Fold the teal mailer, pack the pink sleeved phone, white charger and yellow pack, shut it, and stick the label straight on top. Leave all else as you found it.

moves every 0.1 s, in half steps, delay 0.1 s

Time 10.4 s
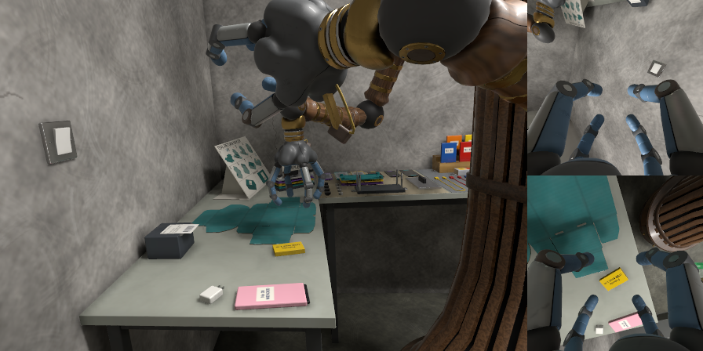C512 R520574496500600500531500405108t500437679i564500679m500564679r436500679e598518564 L495487378443506582467589470070t500545679i545500679m500455679r455500679e628515356

L503480518474514504500e480456443
L505486514474514502500e482454443
L507492511472514502500e482454445
L509496509472512502500e486452447
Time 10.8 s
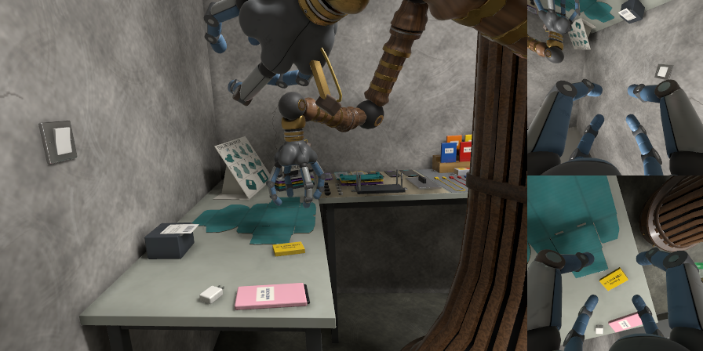C512 R520574496500600500531500405108t500437679i564500679m500564679r436500679e598518564 L495484382451523584460581456070t500545679i545500679m500455679r455500679e625505343

L512500507474512500500e487452449
L514502505476512500500e487450451
L516506501476512498500e489450455
L518508499476512498500e489450457
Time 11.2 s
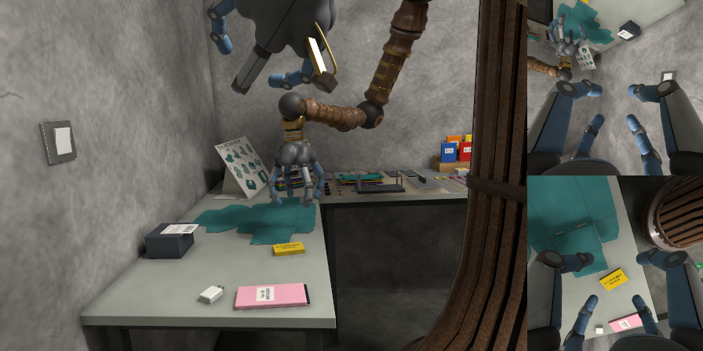C512 R520574496500600500531500405108t500437679i564500679m500564679r436500679e598518564 L497485383460541582454569443070t500545679i545500679m500455679r455500679e623493329

L518512497476512498500e491450459
L520514497476512498500e491450461
L522514495476512496500e492450463
L524514494478512497500e492450465
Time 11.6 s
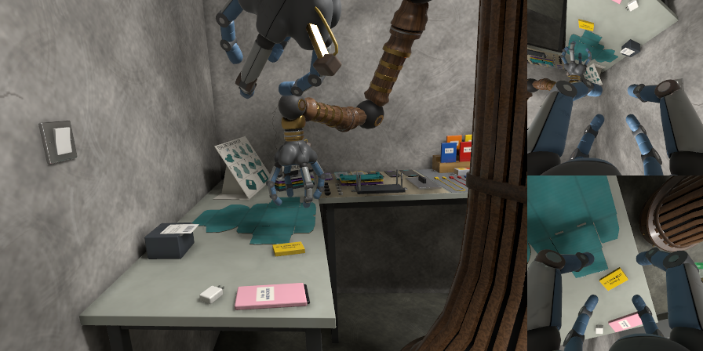C512 R520574496500600500531500405108t500437679i564500679m500564679r436500679e598518564 L501489382468556576450558436070t500545679i545500679m500455679r455500679e622483321

L525516492480512497500e494452468
L525518490480512495500e494452472
L525516488480510495500e494454474
L525516488482510495500e496454476
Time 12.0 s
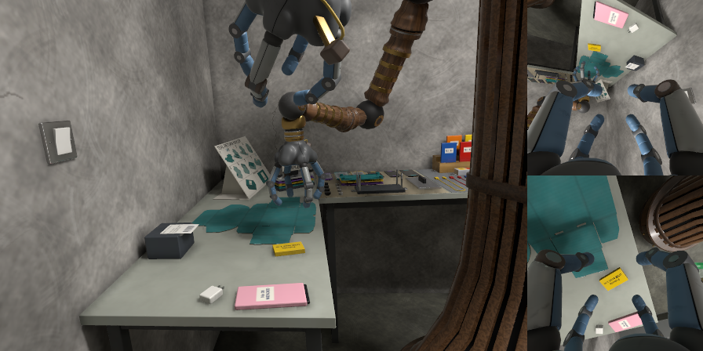C512 R520574496500600500531500405108t500437679i564500679m500564679r436500679e598518564 L506493380475567570446551433070t500545679i545500679m500455679r455500679e623475315

L527518486482510495500e497458478
L527516484484510495500e497456478
L527516484484510495500e497458480
L527516484484508495500e499460482
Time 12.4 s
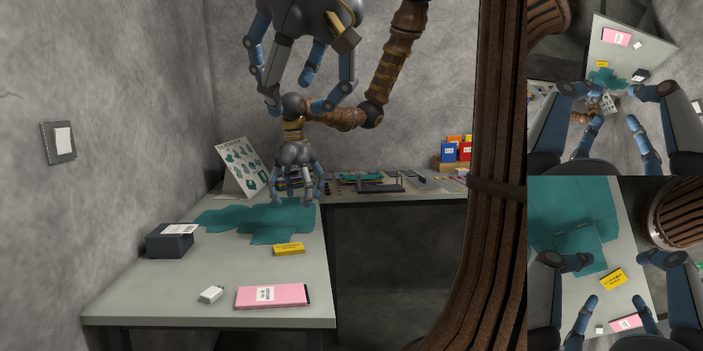C512 R520574496500600500531500405108t500437679i564500679m500564679r436500679e598518564 L512498375484577561443543430070t500545679i545500679m500455679r455500679e624464309

L527516482486508495500e497460484
L525514482486508493500e497464486
L525512482486508493500e495468490
L525512484488506495500e497468490
